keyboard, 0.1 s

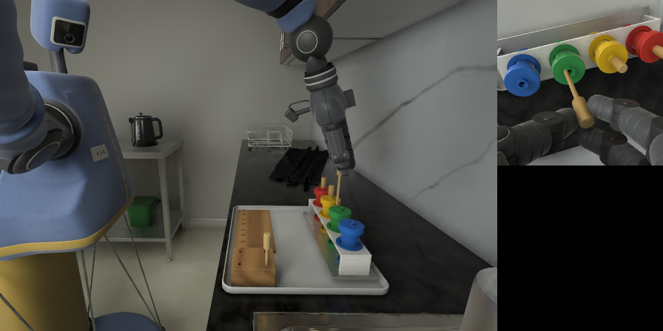R 209 140 544, 37 92 15, 22 -24 94, 2, tips 0 -12 176, 15 16 179, -15 8 176. Base. Camera 1219, 0 26 97, 100 -1 0

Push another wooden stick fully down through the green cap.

> d3 f2 w1 i1 e2 x2
